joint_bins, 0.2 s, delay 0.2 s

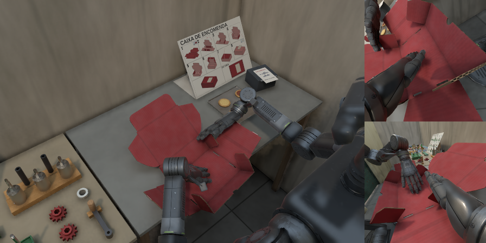R joints 38 18 -13 63 85 -98 -33, 463 -129 912, -53 47 -71, 52 84 16, 30, tips 56 104 74, 27 143 97, 4 153 102, -17 145 97, -40 125 83. L joints 31 23 -38 99 53 -86 -35, 411 89 844, -2 18 -98, -21 96 18, 32, tips 55 -104 74, 26 -144 96, 5 -158 96, -18 -146 97, -40 -123 85. Torso joints 351. Base. Camera -52 499 1838, 55 -44 -71, -62 -78 0

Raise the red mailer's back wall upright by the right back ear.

125 129 128 132 129 128 122 78 128 128 128 128 128 128 128 128 128 128 128 128 129 128 129 128 128 128 128 128 127 128 45 128 128 128 128 128 128 128 131 129 128 128 128 128 128 128 128 128 128 128
